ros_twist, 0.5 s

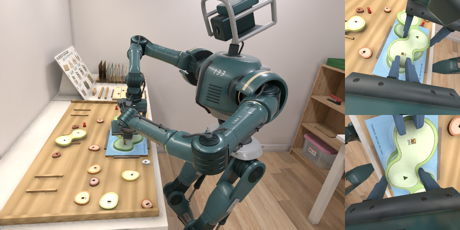R 381 -149 85, 0 0 -100, 97 -25 0, 75. L 435 -64 99, -11 -74 -67, -99 15 -1, 14. Base. Camera 618 745 574, -39 -82 -42, -92 39 9

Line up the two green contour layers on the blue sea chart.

right_twist: {linear: {x: -0.001, y: 0.000, z: -0.003}, angular: {x: 0.00, y: 0.00, z: 0.00}}
right_gripper: {position: 0.064}
left_twist: {linear: {x: 0.010, y: 0.090, z: 0.023}, angular: {x: 0.33, y: -0.04, z: 0.00}}
left_gripper: {position: 0.060}
cmd_vel: {linear: {x: 0.000, y: 0.000}, angular: {z: 0.000}}
